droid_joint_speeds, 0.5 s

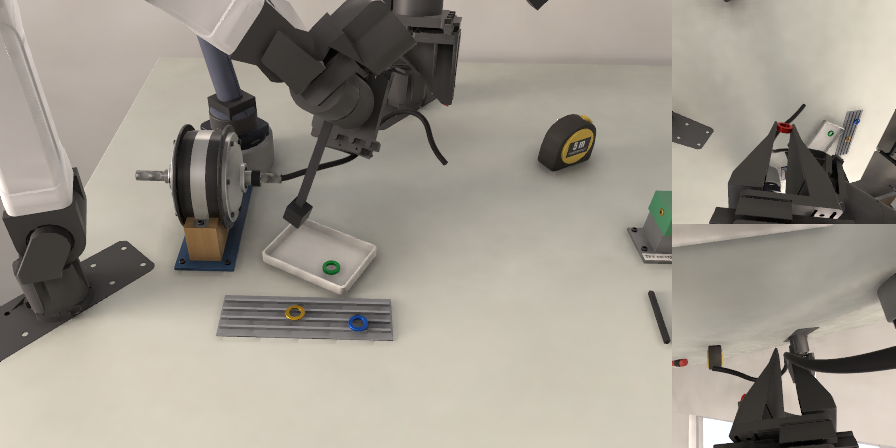R joints 60 0 128 12 53 -36, 174 59 68, -26 74 -61, -94 -33 0, 15. L joints 53 -25 123 69 90 -98, 230 150 134, 15 -18 -97, 47 -85 23, 19. Camera 586 -431 491, -52 56 -65, 73 68 0

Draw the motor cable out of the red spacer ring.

[-0.04, -0.04, -0.01, 0.08, -0.01, -0.07, 0.52, 0.00, 0.00, 0.00, 0.00, 0.00, 0.00, 0.88]
